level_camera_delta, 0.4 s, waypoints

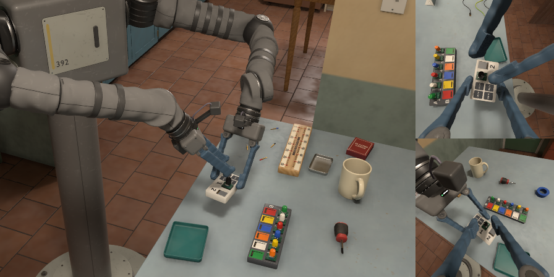R 72 761 1022, 64 75 18, 27 0 -96, 32. L 86 831 1054, -26 85 -46, -87 0 50, 58. Camera 940, 2 56 83, 100 -4 0

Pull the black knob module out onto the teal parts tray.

R516546506501500499500 L500500500500500500490
